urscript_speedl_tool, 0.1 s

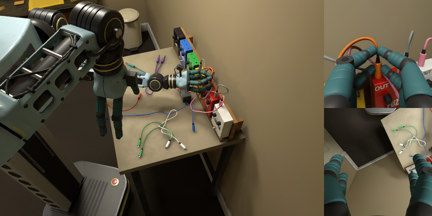R -116 443 353, 0 100 0, 23 0 97, 112, tips 19 -66 131, 19 66 131, -19 66 131, -19 -66 131. L 164 716 714, 99 -10 -8, -8 3 -100, 0, tips 18 6 132, 19 -9 132, -19 -11 130, -19 12 131. Base. Camera 888, -3 78 62, 100 4 0

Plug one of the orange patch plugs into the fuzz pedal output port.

speedl(in_tool([0.000, 0.000, 0.000, 0.00, 0.00, 0.00]), a=5) # right
rq_move(0) # right
set_thumb([0.000, 0.000, 0.000]) # right
set_index([0.000, 0.000, 0.000]) # right
set_middle([0.000, 0.000, 0.000]) # right
set_ring([0.000, 0.000, 0.000]) # right
speedl(in_tool([-0.001, 0.000, -0.004, 0.00, 0.00, 0.00]), a=5) # left
rq_move(255) # left
set_thumb([0.000, 0.160, 0.075]) # left
set_index([0.000, -0.195, 0.120]) # left
set_middle([0.000, -0.170, 0.105]) # left
set_ring([0.000, 0.170, 0.105]) # left
set_base([0.000, 0.000, 0.00])
